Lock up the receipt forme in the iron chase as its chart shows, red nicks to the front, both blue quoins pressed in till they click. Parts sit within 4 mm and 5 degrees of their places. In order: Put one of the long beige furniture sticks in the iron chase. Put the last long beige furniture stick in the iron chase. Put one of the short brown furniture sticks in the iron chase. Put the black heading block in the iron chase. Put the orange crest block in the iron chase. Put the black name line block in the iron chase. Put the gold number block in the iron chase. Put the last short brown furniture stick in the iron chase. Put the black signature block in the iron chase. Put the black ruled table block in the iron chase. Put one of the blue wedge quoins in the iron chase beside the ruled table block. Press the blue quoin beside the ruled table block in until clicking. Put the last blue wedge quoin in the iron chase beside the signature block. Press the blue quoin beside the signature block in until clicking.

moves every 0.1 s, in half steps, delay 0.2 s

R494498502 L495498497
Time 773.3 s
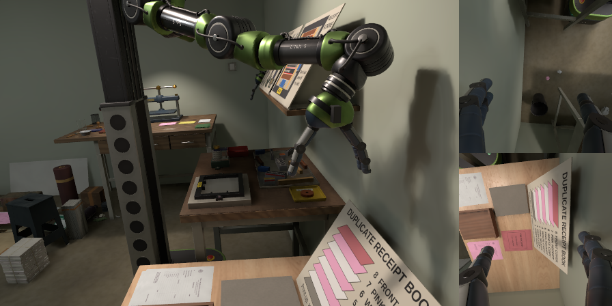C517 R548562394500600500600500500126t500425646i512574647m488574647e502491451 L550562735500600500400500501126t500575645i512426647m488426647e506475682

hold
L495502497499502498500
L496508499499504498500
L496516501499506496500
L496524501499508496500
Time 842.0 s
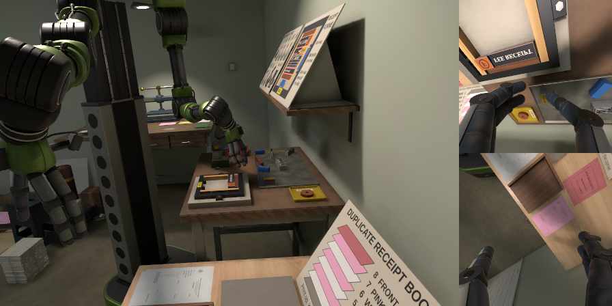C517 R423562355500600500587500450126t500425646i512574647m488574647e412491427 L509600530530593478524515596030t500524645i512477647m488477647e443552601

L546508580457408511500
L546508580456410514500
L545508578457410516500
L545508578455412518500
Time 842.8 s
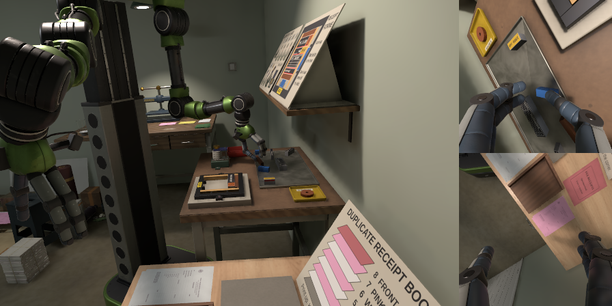C517 R423562355500600500587500450126t500425646i512574647m488574647e412491427 L526604558544585472426552543030t500524645i512477647m488477647e438552607

L544508579450416520500
L545508578448416521500
L547506577448416521500
L548504579448416522500
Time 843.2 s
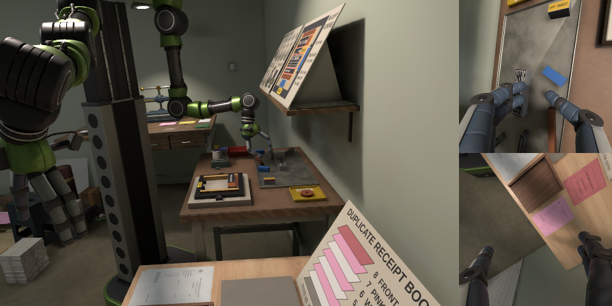C517 R423562355500600500587500450126t500425646i512574647m488574647e412491427 L534605571549582471413546483030t500524645i512477647m488477647e437552607

L550502579447418525500
L552502580448420527500
L556500579449420531500
L558500578449418533500
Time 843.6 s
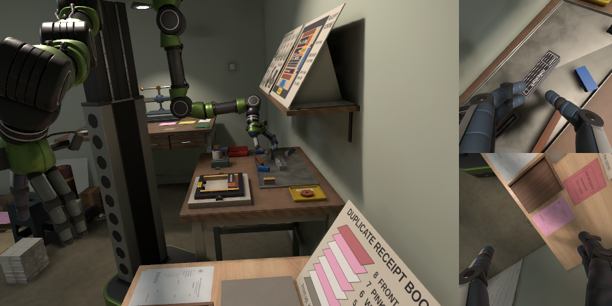C517 R423562355500600500587500450126t500425646i512574647m488574647e412490427 L543606585552580471431519430030t500524645i512477647m488477647e441552607

L557500576453418536500
L557500576455418537500
L557500574458418540500
L556502571461418544500
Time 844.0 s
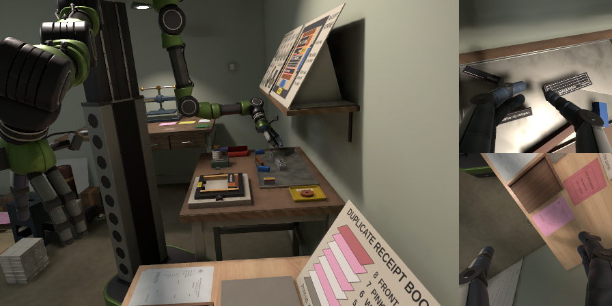C517 R423562355500600500587500450126t500425646i512574647m488574647e412490427 L553606598549582472475482405030t500524645i512477647m488477647e449551609

L554506565468416546500
L550510558475416548500
L541516544483422545500
L532520530490432543500
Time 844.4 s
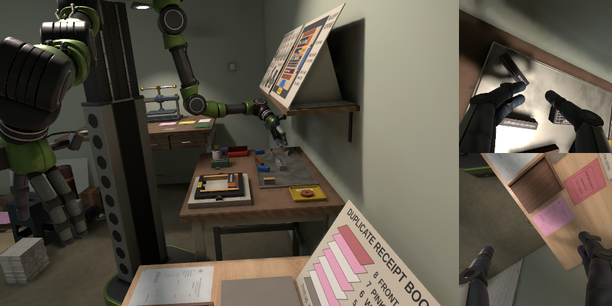C517 R423562355500600500587500450126t500425646i512574647m488574647e412490427 L563607611539589475531462413030t500524645i512477647m488477647e457550613

L522520518499446536500
L514516510503458529500
L506508506503476516500
hold
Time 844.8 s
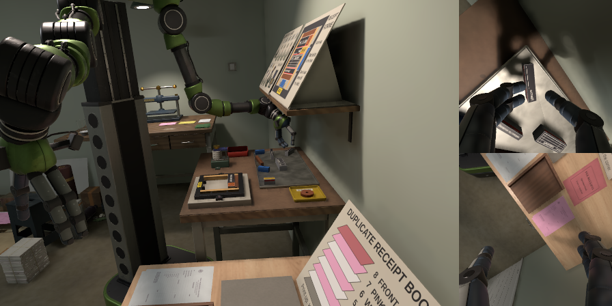C517 R423562355500600500587500450126t500425646i512574647m488574647e412491427 L569611616523596482571471436030t500524645i512477647m488477647e462549613

L499500503
hold
L499500503500500500500
L501502502
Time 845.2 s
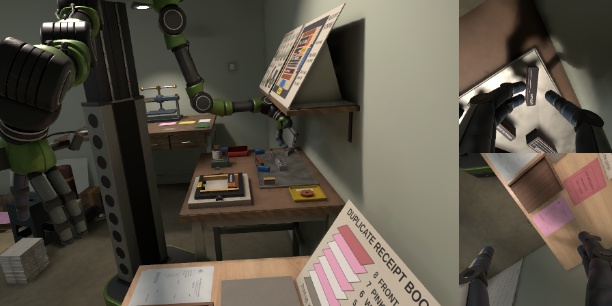C517 R423562355500600500587500450126t500425646i512574647m488574647e411491427 L569612617520597485577475441030t500524645i512477647m488477647e462549613

L501506502504500505500
L500510500508500512500
L502514499514498519500
L504516501517498522500
L504518501518500524500
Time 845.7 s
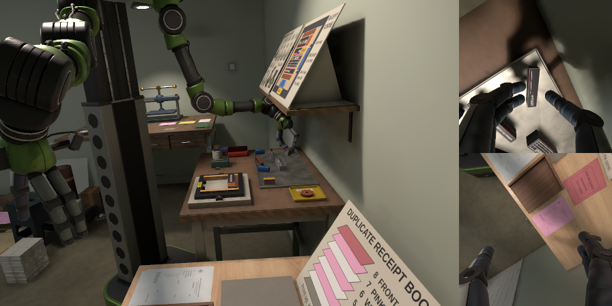C517 R423562355500600500587500450126t500425646i512574647m488574647e412491427 L569613616516598488578480441030t500524645i512477647m488477647e465548613

L502518499518500524500
L501516502515500521500
L500510500511500515500
L501506502507500508500
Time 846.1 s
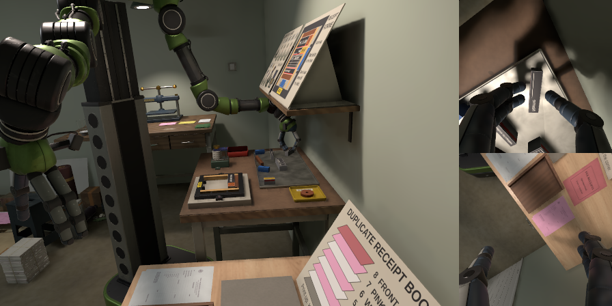C517 R423562355500600500587500450126t500425646i512574647m488574647e412491427 L570617616501600499580498440030t500524645i512477647m488477647e472546612

hold
hold
hold
hold
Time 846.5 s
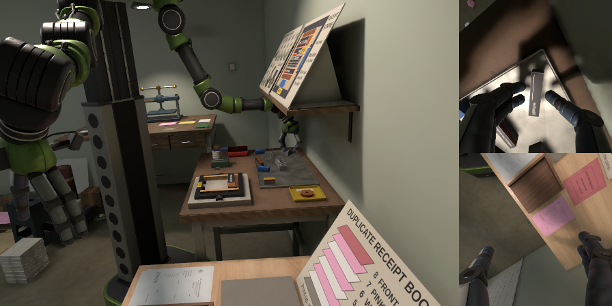C517 R423562355500600500587500450126t500425646i512574647m488574647e411491427 L570618617496600503580505440030t500524645i512477647m488477647e474545612

hold
hold
L496500501
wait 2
L499500503
hold
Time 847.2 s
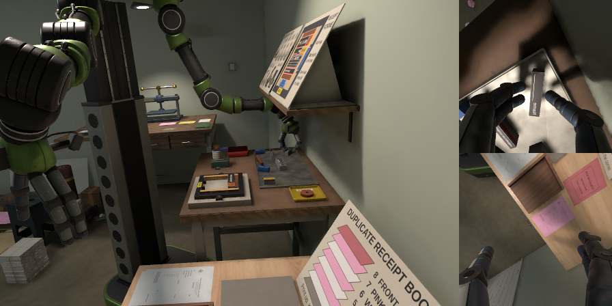C517 R423562355500600500587500450126t500425646i512574647m488574647e411491427 L570618616496600503580505440030t500524645i512477647m488477647e474545612

hold
Lt500496500i500505500m500506499
hold
Lt500496500i500505500m500506500
Lt500496500i500505500m500505500
Lt500496500i500505500m500504500
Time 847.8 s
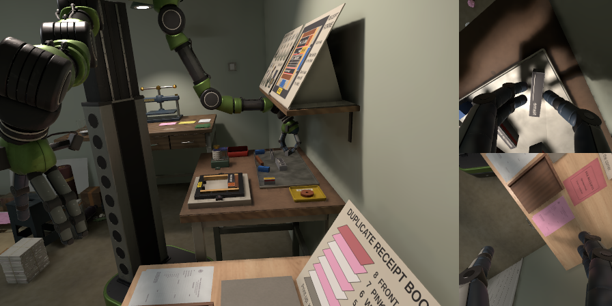C517 R423562355500600500587500450126t500425646i512574647m488574647e411491427 L570618617496600503580505440021t500520645i512481647m488482646e474545612

Lt500496500i500505500m500505500
Lt500501500i500505500m500505500
Li500501500m500502500
Lt500495498i500504498m500503498
Lt500488496i500507497m500506497
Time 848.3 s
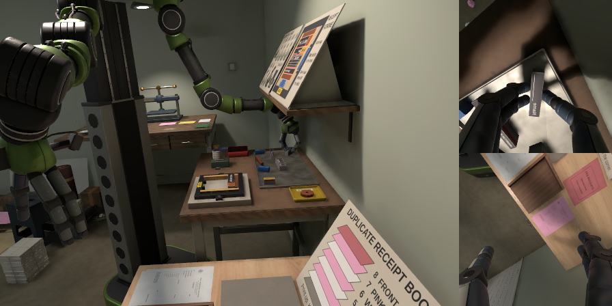C517 R423562355500600500587500450126t500425646i512574647m488574647e411491427 L570618617496600503580505440014t500518645i512486647m488486646e474545612

Lt500484494i500510496m500509496
hold
L496496501498502494500i500510496
L494490502493508483500t500487495m500510496
L490482503489516470500
L487474504486524456500
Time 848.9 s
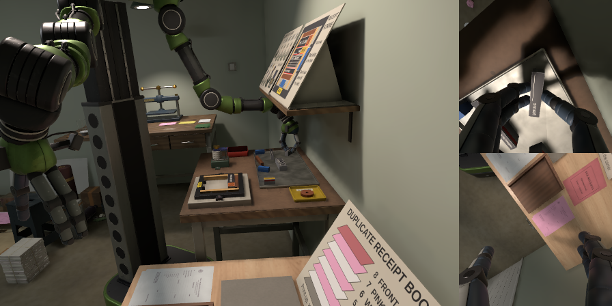C517 R423562355500600500587500450126t500425646i512574647m488574647e411491427 L569618616500600501579501439012t500516645i512486646m488486646e472546612

L482466502488536447500
L480456496492548440500
L475452487499560437500
L468452477509570441500
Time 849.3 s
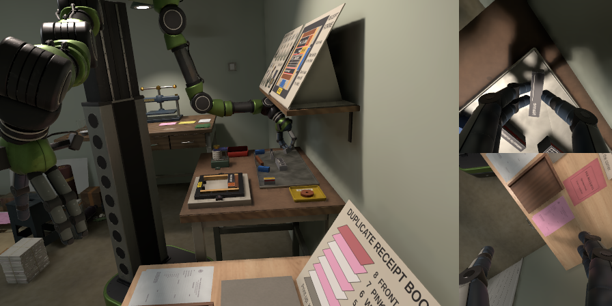C517 R423562355500600500587500450126t500425646i512574647m488574647e411491427 L567612616528596491561475425012t500516645i512486646m488486646e458550612

L460458464519578446500
L450466455529582453500
L441476445538582461500
L435484441546582467500
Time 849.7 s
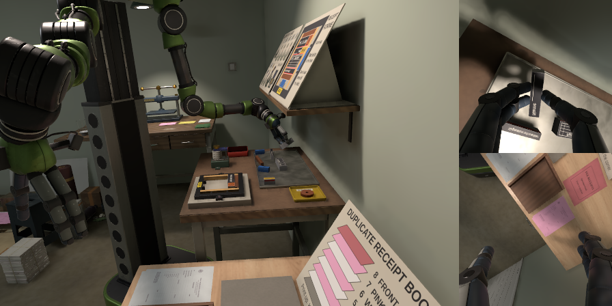C517 R423562355500600500587500450126t500425646i512574647m488574647e412490427 L561605610553583481511471405012t500516645i512486646m488486646e449551610

L432490437550582472500
L432492436554582477500
L433494435552582479500
L436494436553584481500
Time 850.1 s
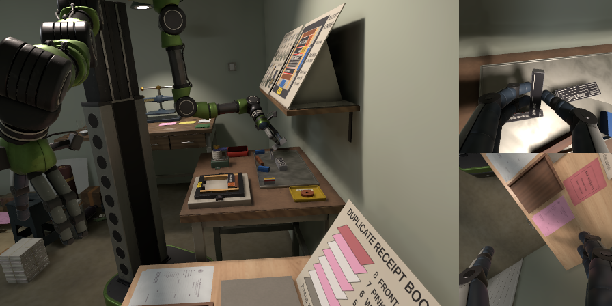C517 R423562355500600500587500450126t500425646i512574647m488574647e412491427 L550602598557579477460502408012t500516645i512486646m488486646e441552607

L438494438553584481500
L441494439553584481500
L441494439551584482500
L443492438550584484500
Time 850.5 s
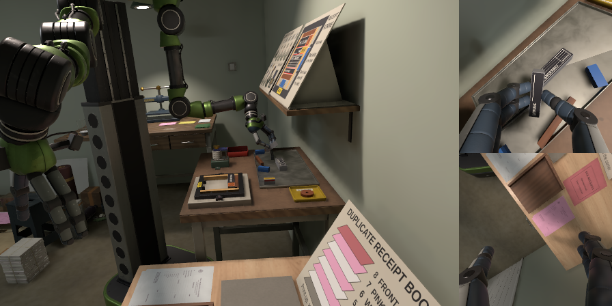C517 R423562355500600500587500450126t500425646i512574647m488574647e412491427 L539601587554580474423535446012t500516645i512486646m488486646e435552606

L443492438547584483500
L445492440547586483500
L445494440545586482500
L443492438545586482500
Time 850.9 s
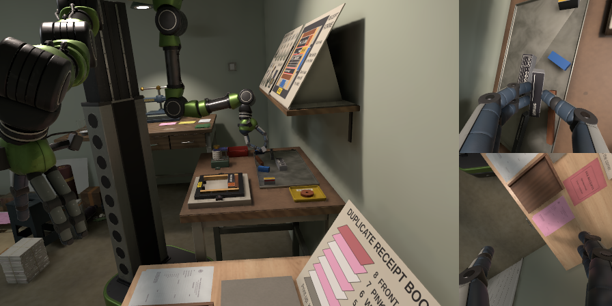C517 R423562355500600500587500450126t500425646i512574647m488574647e412491427 L528601575549583472415552504012t500516645i512486646m488487646e432552608

L440492437543588482500
L442492436543588482500
L445492438541588483500
L442490436539590484500
